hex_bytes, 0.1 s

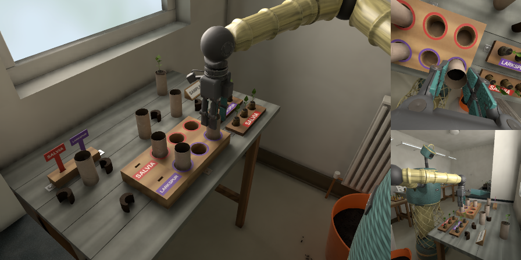R 54 490 672, 0 100 0, 58 0 81, 42. Camera 1451, 0 62 78, 100 0 0

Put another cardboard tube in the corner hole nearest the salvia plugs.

8028038257ED812801763
